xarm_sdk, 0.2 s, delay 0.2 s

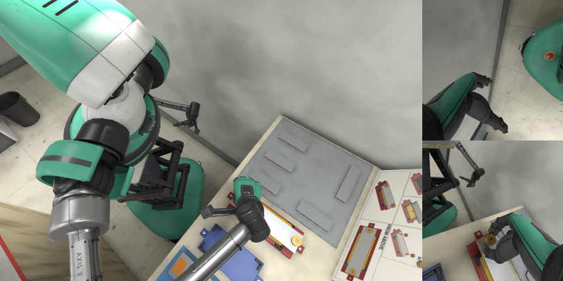R 426 -158 917, 0 -1 -100, -6 100 -1, 36, tips 15 21 124, 24 72 125, 7 73 125, -10 40 66, -21 39 59. L 96 308 605, -80 -2 -60, -51 -51 69, 96, tips 15 12 123, 21 -106 124, 4 -106 125, -13 -107 122, -28 -104 102. Base. Camera 385 -340 1574, -10 50 -86, 99 13 -4
right.set_servo_cartesian([426.4, -158.3, 916.6, -179.6, 0.1, -176.7])
right.set_gripper_position(319)
right.move_thumb(14.6, 21.3, 124.3)
right.move_index(23.9, 72.1, 125.4)
right.move_middle(6.6, 72.6, 125.3)
right.move_ring(-9.9, 40.2, 66.0)
right.move_little(-21.5, 39.4, 59.4)
left.set_servo_cartesian([96.2, 307.9, 604.9, 130.9, 23.4, -69.9])
left.set_gripper_position(850)
left.move_thumb(15.1, 12.0, 123.1)
left.move_index(21.1, -105.7, 124.2)
left.move_middle(4.0, -106.2, 125.3)
left.move_ring(-12.5, -106.9, 121.5)
left.move_little(-28.1, -104.4, 102.2)
base.move(0.0, 0.0, 0.0)

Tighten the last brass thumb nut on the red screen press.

right.set_servo_cartesian([426.8, -158.0, 917.3, -180.0, -0.3, -127.3])
right.set_gripper_position(322)
right.move_thumb(14.6, 21.4, 124.3)
right.move_middle(6.6, 72.7, 125.3)
right.move_ring(-9.9, 40.2, 66.1)
right.move_little(-21.3, 39.4, 59.5)
left.set_servo_cartesian([96.3, 308.0, 604.8, 130.8, 23.4, -69.9])
base.move(0.1, 0.0, 0.0)
